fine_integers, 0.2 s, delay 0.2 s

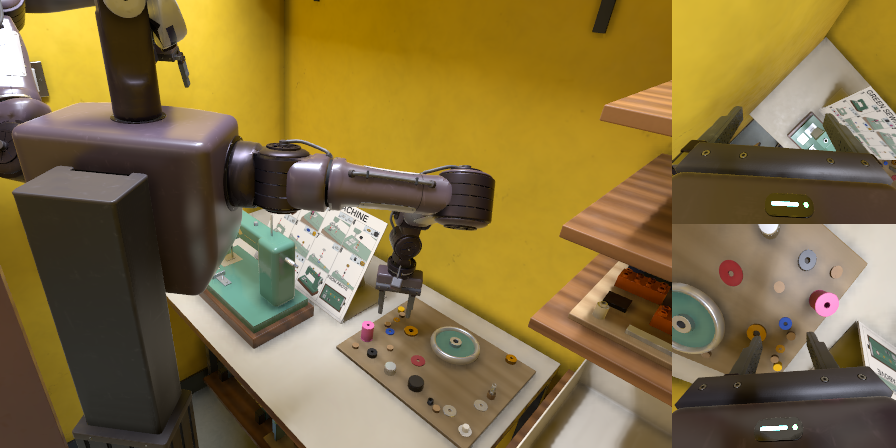R 309 -469 84, 0 0 -100, 7 100 0, 60. L 601 213 554, 38 -1 -92, -1 -100 1, 110. Base. Camera -601 -372 822, 87 7 -48, 11 -99 6
30945,-46888,8353,-1145,-31350,-52,5989,60112,21309,55397,30730,-58,6109,11000,0,0,0

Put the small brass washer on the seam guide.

35119,-48383,6987,-5790,-30855,0,5989,60128,21292,55382,30730,-59,6109,11000,-2,15,1
